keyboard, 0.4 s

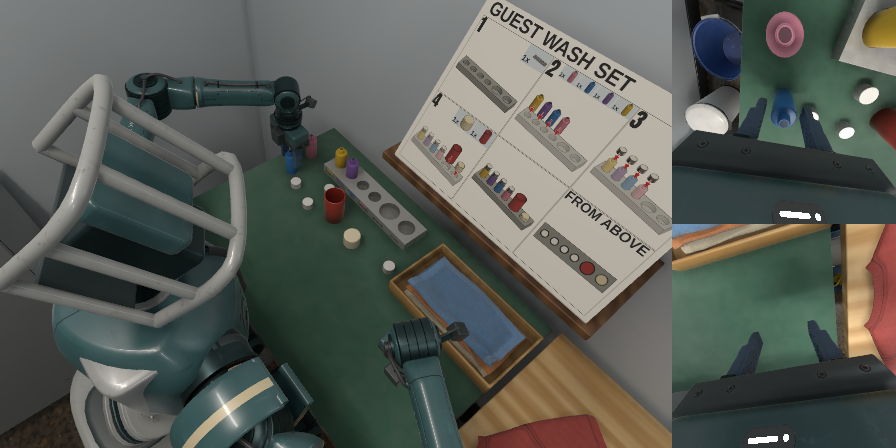R 161 817 261, 13 99 11, 61 0 -79, 64. L -89 885 859, 1 100 0, 61 -1 -79, 47. Base. Camera 939, 3 81 59, 100 -4 0

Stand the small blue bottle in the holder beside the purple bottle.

L> x10
